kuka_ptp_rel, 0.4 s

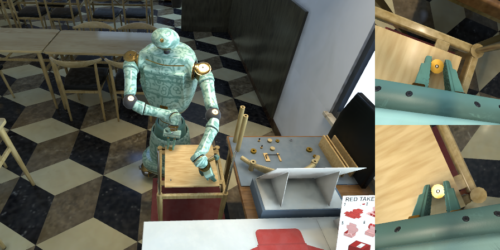R joints 73 -11 -109 85 64 -99 -45, 408 131 748, 51 5 -86, 10 -99 0, 23. L joints 71 29 -73 40 84 -110 -16, 566 448 747, -21 45 -87, 90 44 0, 23. Torso joints 276. Base. Camera 1570 494 1976, -75 -17 -65, -26 97 5

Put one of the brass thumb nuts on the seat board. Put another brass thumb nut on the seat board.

R: PTP_REL {A1 0.03, A2 -0.05, A3 0.21, A4 -0.30, A5 0.47, A6 0.13, A7 -0.51}
R: GRIP(34.1)
L: PTP_REL {A1 0.07, A2 -0.24, A3 -0.02, A4 -0.52, A5 -0.07, A6 0.12, A7 -0.33}
L: GRIP(35.4)
